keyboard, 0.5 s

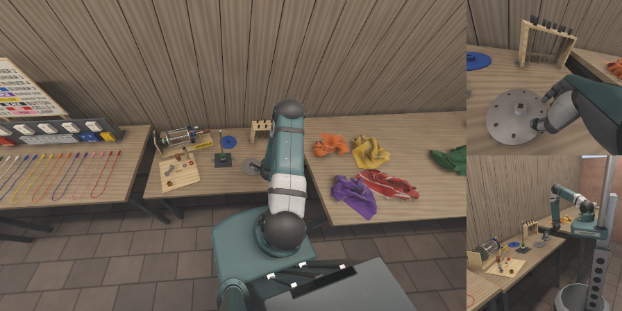R 165 874 532, -33 91 24, 59 0 81, 26, tips 15 18 124, 15 75 125, 6 44 74. Camera 926, 0 82 58, 100 0 0

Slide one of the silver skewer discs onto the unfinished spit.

> a30 f27 w25 q4 x11 thumb 0 7 -1 index 1 -6 -1
